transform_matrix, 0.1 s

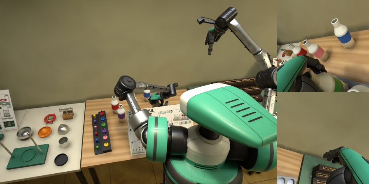R 497 -58 606, 0 0 -100, 100 -9 0, 96, tips 15 -12 123, 21 106 124, 4 106 125, -13 107 122, -28 104 102. L 491 196 150, -2 1 -100, -51 -86 0, 48, tips 16 -12 124, 24 -74 125, 6 -75 125, -10 -43 56, -22 -42 51. Base. Camera -404 235 1049, 75 7 -66, 10 -100 0
right matrix: 0.087 0.996 -0.005 0.497 0.996 -0.087 -0.002 -0.058 -0.002 -0.004 -1.000 0.606; gripper: 0.096; thumb: 0.015 -0.012 0.123; index: 0.021 0.106 0.124; middle: 0.004 0.106 0.125; ring: -0.013 0.107 0.122; little: -0.028 0.104 0.102
left matrix: 0.860 -0.509 -0.021 0.491 -0.509 -0.861 0.013 0.196 -0.024 0.000 -1.000 0.150; gripper: 0.048; thumb: 0.016 -0.012 0.124; index: 0.024 -0.074 0.125; middle: 0.006 -0.075 0.125; ring: -0.010 -0.043 0.056; little: -0.022 -0.042 0.051
base: 0.000 0.000 0.000

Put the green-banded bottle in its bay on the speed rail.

right matrix: 0.087 0.996 -0.004 0.496 0.996 -0.087 -0.002 -0.058 -0.002 -0.004 -1.000 0.606
left matrix: 0.792 -0.610 -0.019 0.490 -0.610 -0.792 0.015 0.195 -0.025 0.000 -1.000 0.140; gripper: 0.033; thumb: 0.017 -0.038 0.120; index: 0.023 -0.061 0.123; middle: 0.005 -0.062 0.122; little: -0.021 -0.041 0.052
